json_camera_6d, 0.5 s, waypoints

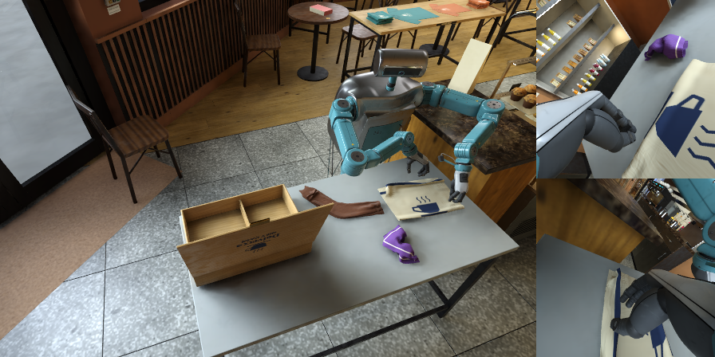R 717 -33 1564, 2 71 70, 96 18 -21, 32, tips 15 24 124, 21 70 125, 4 71 125. L 819 92 1423, 2 71 70, 10 -70 71, 0, tips 14 -39 123, 21 -48 125, 4 -49 125. Base. Camera 1162, -2 -71 -70
{"right": {"position": [0.717, -0.033, 1.564], "rotation": [0.277, -0.680, 0.679, 0.961, 0.184, -0.208], "gripper": 0.032, "thumb": [0.015, 0.024, 0.124], "index": [0.021, 0.070, 0.125], "middle": [0.004, 0.071, 0.125]}, "left": {"position": [0.819, 0.092, 1.423], "rotation": [-0.995, -0.058, 0.083, 0.100, -0.701, 0.706], "gripper": 0.000, "thumb": [0.014, -0.039, 0.123], "index": [0.021, -0.048, 0.125], "middle": [0.004, -0.049, 0.125]}, "base": [0.000, 0.000, 0.000]}

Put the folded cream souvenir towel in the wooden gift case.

{"right": {"position": [0.707, 0.006, 1.585], "rotation": [-0.240, -0.680, 0.693, 0.971, -0.180, 0.159], "gripper": 0.038, "thumb": [0.015, 0.021, 0.124], "index": [0.021, 0.073, 0.125], "middle": [0.004, 0.074, 0.125]}, "left": {"position": [0.819, 0.092, 1.423], "rotation": [-0.995, -0.058, 0.083, 0.100, -0.701, 0.706], "gripper": 0.000, "thumb": [0.015, -0.042, 0.123], "index": [0.022, -0.049, 0.125], "middle": [0.004, -0.049, 0.125]}, "base": [0.000, 0.000, 0.000]}
